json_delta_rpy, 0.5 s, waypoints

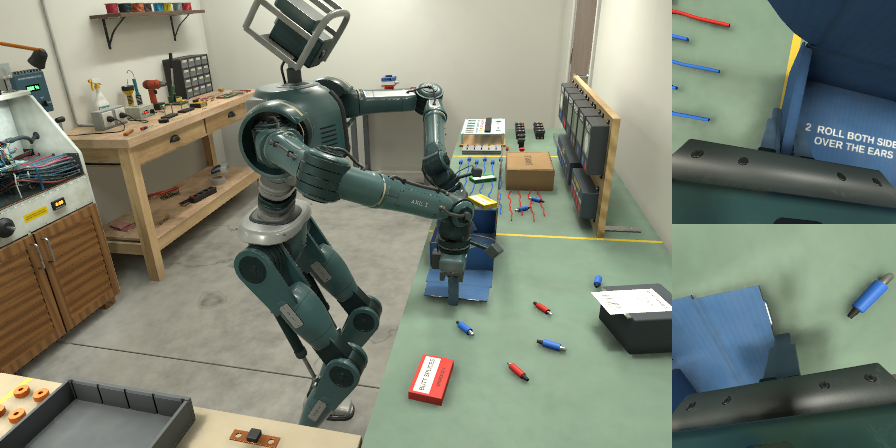R 463 -314 12, 0 -1 -100, -4 -100 1, 0. L 490 69 21, 49 -2 -87, -3 -100 0, 10. Base. Camera 515 -1283 607, -28 88 -39, 96 27 -8

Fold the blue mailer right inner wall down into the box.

{"right": {"position": {"x": 0.6, "y": 11.7, "z": 29.3}, "rotation": {"roll": 0.6, "pitch": 0.0, "yaw": 0.0}}, "left": {"position": {"x": 0.6, "y": -0.3, "z": -3.7}, "rotation": {"roll": -0.1, "pitch": -0.7, "yaw": 0.1}, "grip": 0.07}, "base": {"forward": 0.1, "left": 0.0, "turn_left": 0.0}}
